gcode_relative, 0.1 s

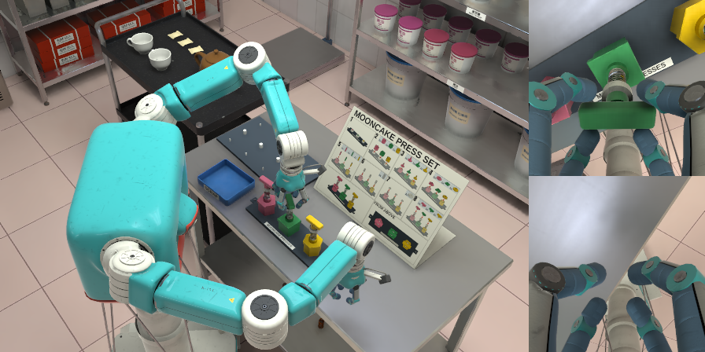R 547 -205 103, -1 0 -100, -93 -36 1, 27, tips 0 -20 123, 20 0 123, 0 20 123, -20 0 123. L 423 87 140, -1 0 -100, 80 -59 -1, 43, tips 0 28 123, 28 0 123, 0 -29 123, -28 0 124. Base. Camera 319 -1009 1339, 2 71 -71, 100 -4 -1

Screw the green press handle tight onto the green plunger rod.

T1 G91 G1 X0.0 Y0.0 Z0.0 A0.0 B0.0 C0.0 S26.8
T2 G91 G1 X0.5 Y-0.1 Z-0.3 A0.0 B0.0 C-0.5 S41.8
T2 M100 (thumb) 0.0 -2.3 0.3
T2 M100 (index) -2.8 0.0 0.0
T2 M100 (middle) 0.0 3.1 0.0
T2 M100 (ring) 3.2 0.0 0.5
